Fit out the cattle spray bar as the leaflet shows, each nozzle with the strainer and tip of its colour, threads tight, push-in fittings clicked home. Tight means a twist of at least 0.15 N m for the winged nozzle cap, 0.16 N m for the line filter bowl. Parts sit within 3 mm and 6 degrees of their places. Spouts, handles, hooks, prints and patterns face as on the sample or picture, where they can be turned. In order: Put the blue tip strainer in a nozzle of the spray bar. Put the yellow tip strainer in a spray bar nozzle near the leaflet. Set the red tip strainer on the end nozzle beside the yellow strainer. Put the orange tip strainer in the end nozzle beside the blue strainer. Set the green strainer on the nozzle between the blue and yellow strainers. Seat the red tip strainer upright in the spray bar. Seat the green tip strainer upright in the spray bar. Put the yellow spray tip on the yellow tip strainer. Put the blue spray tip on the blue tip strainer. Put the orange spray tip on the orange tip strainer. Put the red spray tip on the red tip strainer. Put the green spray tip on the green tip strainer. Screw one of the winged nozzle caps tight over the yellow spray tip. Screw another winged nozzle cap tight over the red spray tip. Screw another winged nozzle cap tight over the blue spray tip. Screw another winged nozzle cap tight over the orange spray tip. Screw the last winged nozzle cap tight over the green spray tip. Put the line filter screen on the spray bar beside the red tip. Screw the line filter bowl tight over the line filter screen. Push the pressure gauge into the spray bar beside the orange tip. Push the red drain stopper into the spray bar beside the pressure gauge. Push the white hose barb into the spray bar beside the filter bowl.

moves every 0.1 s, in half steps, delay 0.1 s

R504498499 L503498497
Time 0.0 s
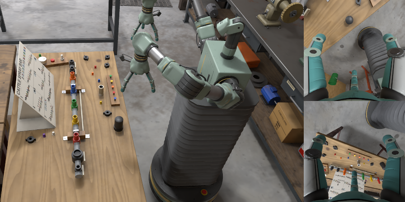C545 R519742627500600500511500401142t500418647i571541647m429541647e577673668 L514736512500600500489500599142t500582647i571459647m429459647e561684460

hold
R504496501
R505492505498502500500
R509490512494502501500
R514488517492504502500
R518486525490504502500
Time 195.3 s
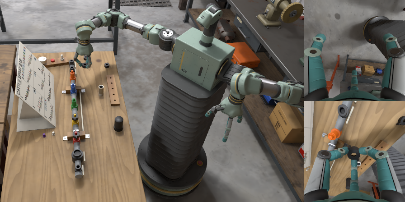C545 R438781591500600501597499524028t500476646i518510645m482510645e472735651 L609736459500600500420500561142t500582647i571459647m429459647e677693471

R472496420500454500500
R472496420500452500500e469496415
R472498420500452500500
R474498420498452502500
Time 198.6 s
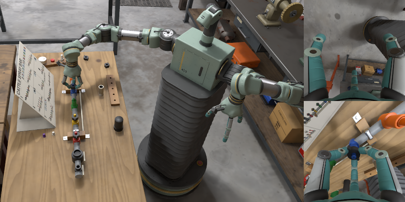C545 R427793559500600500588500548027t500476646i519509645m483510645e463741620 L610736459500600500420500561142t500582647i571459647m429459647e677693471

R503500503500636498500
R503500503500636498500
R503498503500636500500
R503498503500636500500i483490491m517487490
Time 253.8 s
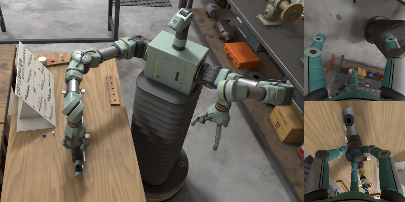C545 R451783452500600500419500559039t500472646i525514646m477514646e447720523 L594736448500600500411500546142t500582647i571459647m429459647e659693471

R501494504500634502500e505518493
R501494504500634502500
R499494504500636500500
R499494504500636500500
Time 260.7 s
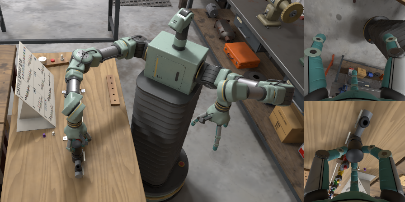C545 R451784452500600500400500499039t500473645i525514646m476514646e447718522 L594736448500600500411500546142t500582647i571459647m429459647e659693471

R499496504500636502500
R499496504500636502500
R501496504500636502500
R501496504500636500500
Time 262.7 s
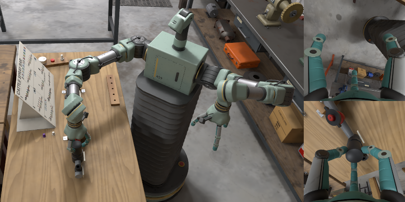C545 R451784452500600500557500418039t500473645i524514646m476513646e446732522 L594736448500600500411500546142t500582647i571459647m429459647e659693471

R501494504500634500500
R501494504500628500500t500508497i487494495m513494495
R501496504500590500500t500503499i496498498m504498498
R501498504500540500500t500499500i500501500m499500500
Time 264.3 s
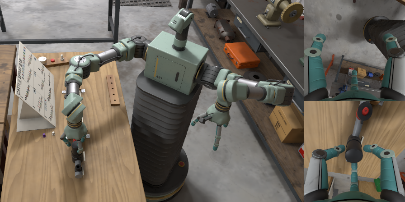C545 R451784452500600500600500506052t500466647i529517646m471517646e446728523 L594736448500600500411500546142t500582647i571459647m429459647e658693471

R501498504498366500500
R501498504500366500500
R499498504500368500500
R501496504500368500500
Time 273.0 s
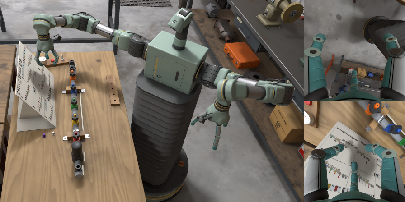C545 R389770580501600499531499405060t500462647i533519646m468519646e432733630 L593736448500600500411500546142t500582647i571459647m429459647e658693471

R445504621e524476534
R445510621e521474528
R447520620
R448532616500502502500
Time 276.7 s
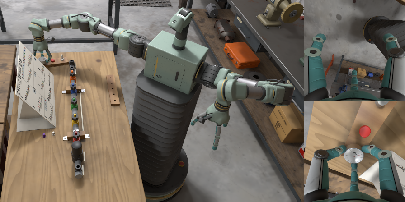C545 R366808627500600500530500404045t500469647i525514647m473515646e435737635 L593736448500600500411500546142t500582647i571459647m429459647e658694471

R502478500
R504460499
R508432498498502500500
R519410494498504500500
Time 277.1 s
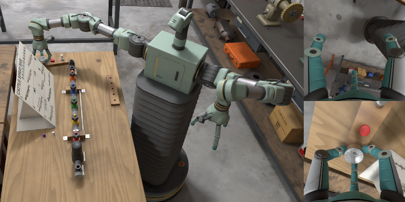C545 R366805627500600500529500404044t500470646i525515646m474515646e435736636 L593736448500600500411500546142t500582647i571459647m429459647e658694471

R544400484500508500500
R572404472500510500500
R596424460500510500500e554490566
R612444452500510500500e560498565
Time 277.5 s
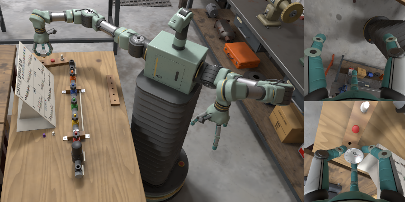C545 R372790624500600500526500403044t500470646i525515646m474515646e440732643 L593736448500600500411500546142t500582647i571459647m429459647e658694471

R622466448500510500500e556510559
R626480447500510498500
R626488447500510498500
R624496448500510498500
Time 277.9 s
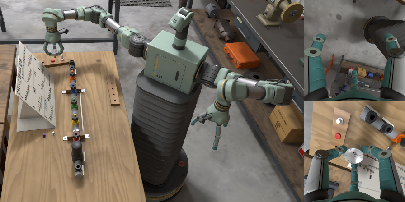C545 R392782616499600500520501402044t500470646i525515646m474515646e451733654 L594736448500600500411500546142t500582647i571459647m429459647e658693471

R618504449498510498500e537524529
R603512456498508498500e527530519
R569520470498506498500
R535524484
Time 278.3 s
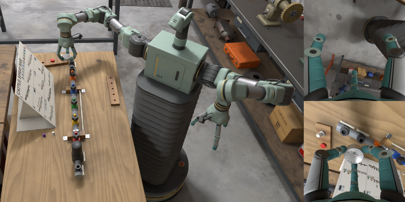C545 R412783607499600500514500401044t500470646i525515646m474515646e458736659 L594736448500600500411500546142t500582647i571459647m429459647e658693471

R513520495
R504510499
R502500502500500498500
hold
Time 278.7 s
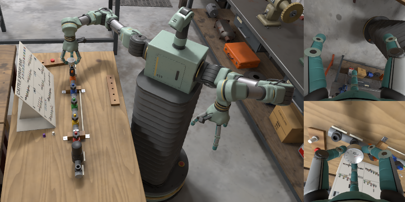C545 R416786605499600500513500401044t500470646i525515646m474515646e459739660 L593736448500600500411500546142t500582647i571459647m429459647e658693470

hold
hold
hold
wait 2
R502504500
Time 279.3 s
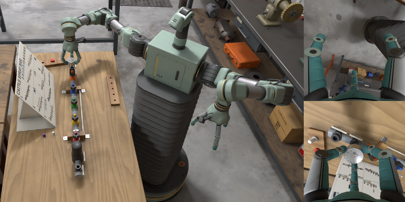C545 R416786605500600500513500401044t500470646i525515646m474515646e459739660 L594736448500600500411500546142t500582647i571459647m429459647e658693470

R502510502
R502516502
R502516502
R502514502
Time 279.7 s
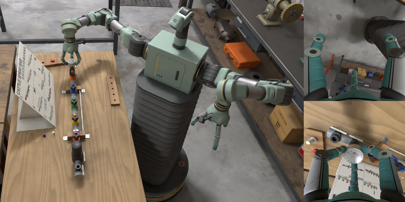C545 R416789605500600500513500401044t500470646i525515646m474515646e459740660 L594736448500600500411500546142t500582647i571459647m429459647e658693470

R502512502
hold
R502502500
hold
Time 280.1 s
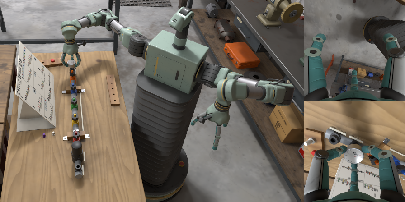C545 R416791605500600500513500401043t500470646i525514646m474515646e459741660 L594736448500600500411500546142t500582647i571459647m429459647e658693470

hold
R502504502t500515495i483490493m518488492
R502510502t500525488i471483483m530481482
R502516502t500535481i461477471m540476470
R502520500i461477471m541476470
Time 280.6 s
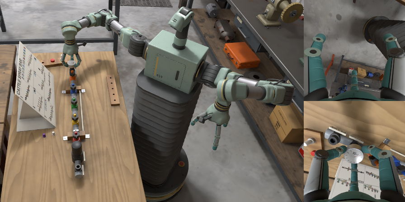C545 R416792605500600500513500401043t500470646i524514646m474515646e459741660 L594736448500600500411500546142t500582647i571459647m429459647e658693470

R502522500
R502526500m540476471
Ri461478471m540477471
R500526502500500498500
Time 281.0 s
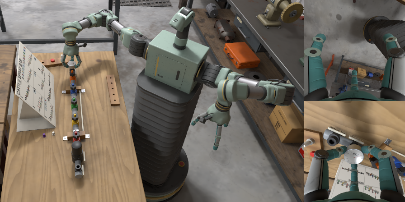C545 R417794605499600500512500401041t500471645i524513645m474514645e459742660 L594736448500600500411500546142t500582647i571459647m429459647e658693470

hold
hold
hold
R500514502
R500506502
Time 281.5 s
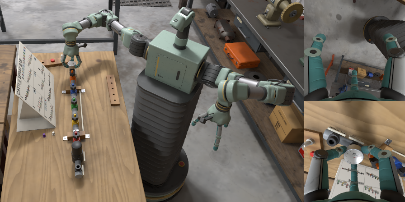C545 R417794605499600500512500401041t500471645i524513645m474514645e459742660 L594736448500600500411500546142t500582647i571459647m429459647e658693470

R500498502e500506500
R500492500
R500490500
hold
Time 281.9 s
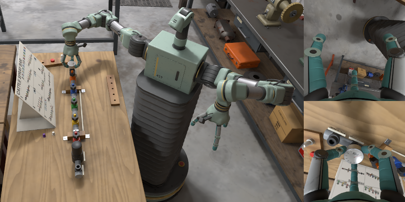C545 R417794605500600500512500401041t500471645i524513645m475514645e459742660 L593736448500600500411500546142t500582647i571459647m429459647e658694470

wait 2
Rt500526488i468482480m532481481
R502490500t500509497i488493496m512493496
Rt500499500i501500500m499500500
Rt500498500i501501500m499501500
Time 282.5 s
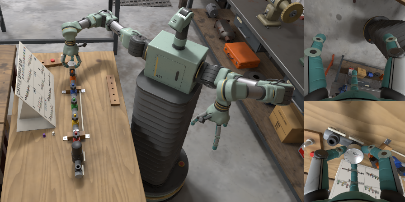C545 R417793605500600500512500401042t500470646i525514646m474514646e459742660 L593736448500600500411500546142t500582647i571459647m429459647e658693471

Rt500498499i502502499m498502499
Rt500498499
Rt500499500
R502494502t500497500i504502500m497502500
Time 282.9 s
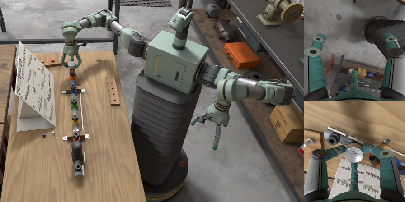C545 R416793605500600500512500401049t500466645i527515645m472516645e459742660 L594736448500600500411500546142t500582647i571459647m429459647e658693471

R502480502t500497501i505503501m496502501
R497462505t500502501i498499501m502499501
R478446519t500509501m508496501
R453442539t500502500i496498500m503498500
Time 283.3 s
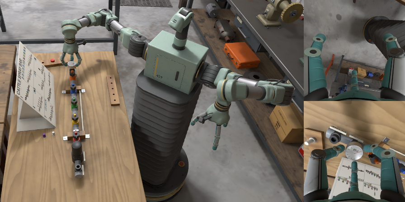C545 R416789605500600500512500401052t500466646i529517646m470517646e459741660 L593736448500600500411500546142t500582647i571459647m429459647e658693471

R426458562t500514496i482490493m518490493
R406480576t500504500i496498500m503498500e483476487
R396502585t500503501e473488481
R394518585t500505498i493496498m507496498e468494474
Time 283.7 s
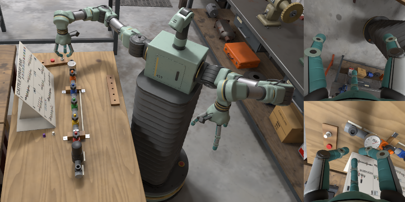C545 R402782616500600499512499401029t500476645i519511644m481511644e457734659 L594736448500600500411500546142t500582647i571459647m429459647e658693471

R400540582t500519491i477487487m523487487e462502469
R410560573t500498501i502501501m497501501e462514466
R431580558t500492504e469530470
R455590539
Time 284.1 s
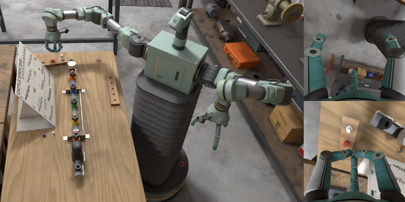C545 R385790629501600499512499401013t500483643i511506642m489506642e451734654 L593736448500600500411500546142t500582647i571459647m429459647e658694471

R478578521
R494556508i503502501
R500528502
hold
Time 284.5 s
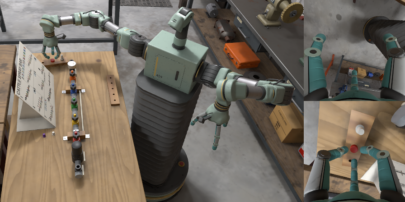C545 R380804633500600500512500401035t500474647i522513646m478512646e448740651 L593736448500600500411500546142t500582647i571459647m429459647e658693471

hold
hold
R502508500
R500518500t500503500i498499500m502499500
R500526500t500504499i496498499m504498499
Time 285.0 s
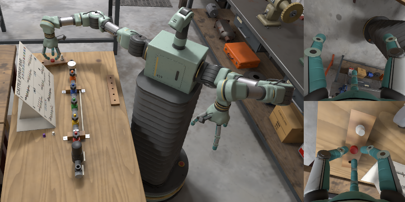C545 R380805633500600500513500401036t500474647i522513646m478513646e448740651 L593736448500600500411500546142t500582647i571459647m429459647e658693471

R500526500t500502500i498499500m502499500
R502518500t500503499i496498499m504498499
Rt500499500i501500500m499501500
Rt500500501i501500501m500501501
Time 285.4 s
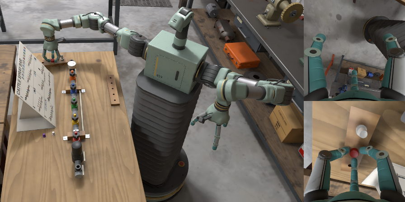C545 R380810633500600500512500401029t500477646i520511646m480511646e447742650 L593736448500600500411500546142t500582647i571459647m429459647e658693471

Rt500503501i498499501m502499501
hold
Rt500506500i495497500m504497500
Rt500506500i495497500m504497500
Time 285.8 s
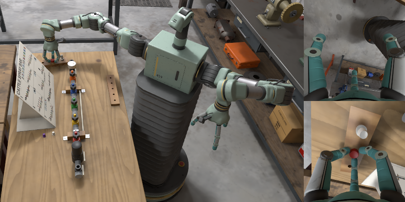C545 R380810633500600500512500401026t500480647i518511647m482511647e448742650 L593736448500600500411500546142t500582647i571459647m429459647e658693471

Rt500504500i495497500m505497500
Rt500503498i497498498m503498498
Rt500507497i493496496m508496496
Rt500510495i488493493m512493493
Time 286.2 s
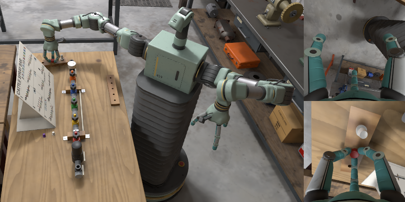C545 R380810633500600500512500401021t500482648i516509648m483510648e448742650 L594736448500600500411500546142t500582647i571459647m429459647e658693471

R502494502t500511495i487493493m513492493
R502482502
R504466501
R506440499e501482504
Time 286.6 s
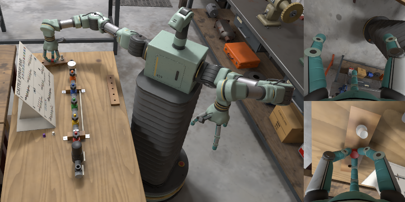C545 R380809633500600500512500401019t500483647i515509646m484510646e448742650 L593736448500600500411500546142t500582647i571459647m429459647e658693471

R512416497e506476509
R529402491
R550402485
R576418475
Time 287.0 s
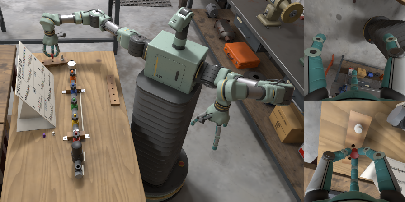C545 R381797632500600500513500401019t500483647i515509646m484510646e449738652 L593736448500600500411500546142t500582647i571459647m429459647e658694471

R595438466
R610462461e561500544
R614482460
R604500462500502498500
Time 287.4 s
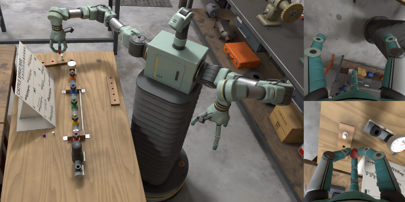C545 R396785627499600500513500401019t500483647i515509646m484510646e458734660 L594736448500600500411500546142t500582647i571459647m429459647e658693471

R587512468
R557522479
R529524491
R508518498
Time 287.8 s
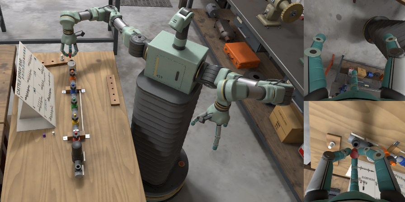C545 R412787621500600500512501401019t500483647i515509646m484510646e466737665 L594736448500600500411500546142t500582647i571459647m429459647e658693471

hold
hold
hold
R502496502
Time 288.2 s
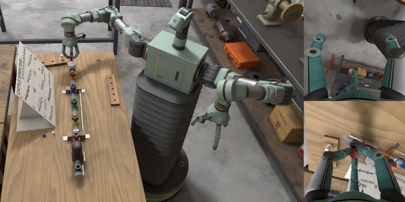C545 R413789621500600500512500401019t500483647i515509646m484510646e466738665 L593736448500600500411500546142t500582647i571459647m429459647e658693471

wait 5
R503500503
R503502505
R503508503
R503514503
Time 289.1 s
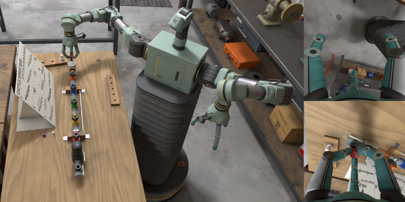C545 R413790621500600500512500401019t500483647i515509646m484510646e467738665 L594736448500600500411500546142t500582647i571459647m429459647e658694471

R502518502
R502518502
Re500518498
R502504502
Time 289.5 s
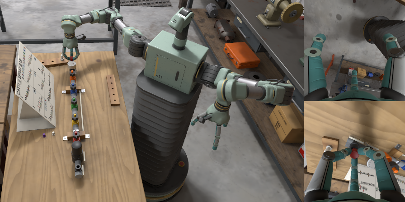C545 R413793621500600500512500401019t500483647i515509646m484510646e467740665 L594736448500600500411500546142t500582647i571459647m429459647e658694471

hold
hold
hold
R502504502t500512494i485491491m515490491
R502510502t500520489i476486484m524485484
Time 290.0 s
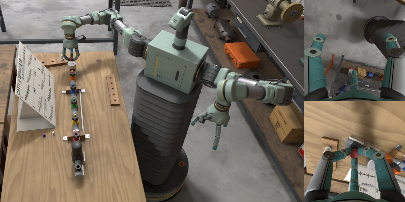C545 R413794621500600500512500401019t500483647i515509646m484510646e467741665 L594736448500600500411500546142t500582647i571459647m429459647e658693471

R502518502t500524485i471483478m530482478
R502520502t500524485i471483478
R502522502t500524486m530482478
R502526502m529482478
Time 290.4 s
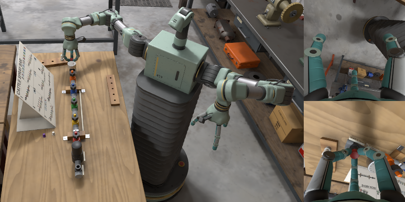C545 R413796621500600500512500401018t500484646i514509646m485509646e467743665 L594736448500600500411500546142t500582647i571459647m429459647e658693471

hold
hold
R500522502
hold
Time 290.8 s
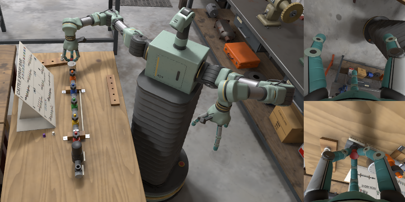C545 R413797621499600500512500401017t500484646i514508645m484508645e467743665 L594736448500600500411500546142t500582647i571459647m429459647e658693470

hold
R500514502
R500506502
R500498502
R500492502
R502492502
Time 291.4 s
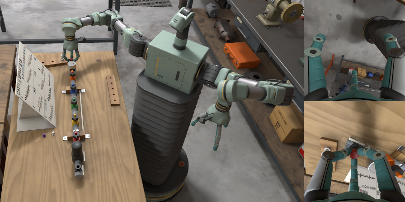C545 R413796621500600500512500401017t500484646i514508645m485508645e467742665 L594736448500600500411500546142t500582647i571459647m429459647e658693470

R502492502
hold
hold
R502492502t500513494i484491491m516491491
R502490502t500501500i499500500m501500500
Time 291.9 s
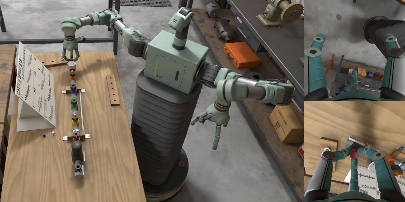C545 R413796621500600500512500401018t500484646i514508646m485509645e467742665 L593736448500600500411500546142t500582647i571459647m429459647e658693471

Rt500499500i501501500m499501500
Rt500497500i502501500m498501500
Rt500497499i502501499m498501499
hold
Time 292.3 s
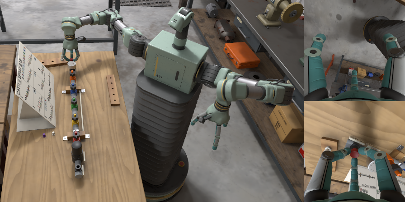C545 R413795621500600500512500401024t500481646i517510646m482510646e467742665 L593736448500600500411500546142t500582647i571459647m429459647e658693471

hold
R502496500t500496500i504502500m496502500
R502480500t500495501
R497462505500498500500t500499501i501501501m498501501
R477452526500494500500t500506498i493496498m507496498
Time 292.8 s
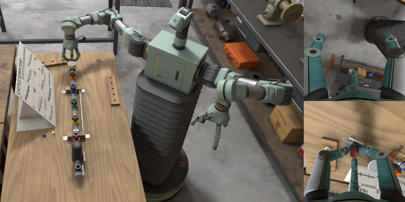C545 R413794621500600500512500401031t500477646i520512646m479512646e467741665 L593736448500600500411500546142t500582647i571459647m429459647e658693471

R451454548500488500500t500503500i499499501m501499501
R426470570500486500500t500505498i494497498m506497498e475468487
R415492578500484502500t500512495i486492492m514492493e467480481
R426528570500486502500t500498501i501501501m500500501e469504480
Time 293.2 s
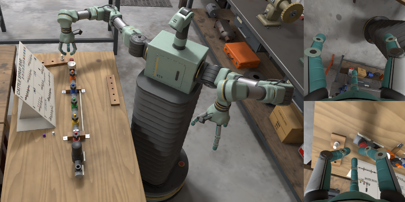C545 R405787628501600500517500401025t500480646i517510646m482511646e465735664 L594736448500600500411500546142t500582647i571459647m429459647e658693471

R444554553500486502500e478520484
R470558531i509505505
R489544513500494502500t500497501
R501522504
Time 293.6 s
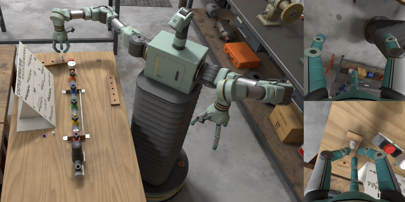C545 R394794638501600500525500403024t500479646i517510646m483510646e460737661 L593736448500600500411500546142t500582647i571459647m429459647e658693471

R504508499
hold
hold
hold
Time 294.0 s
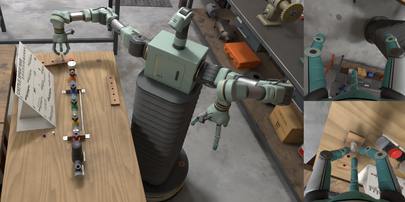C545 R394798638500600500526500403026t500479646i518511647m482510647e460738661 L594736448500600500411500546142t500582647i571459647m429459647e658693471

R503506503
R503518503
R503532503
R502538502t500503500i498499500m502499500
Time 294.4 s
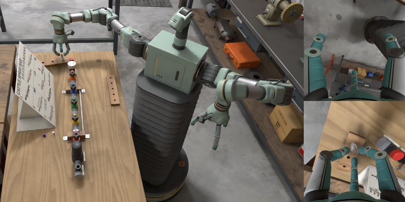C545 R394800638500600500526500403026t500479646i518511647m482510647e460739661 L593736448500600500411500546142t500582647i571459647m429459647e658693471

R502538502t500503499i496497498m504497498
R502530502t500502500i498499500m501499500
R502518502t500503499i496498498m504498498
Rt500499501i501501501m499501501
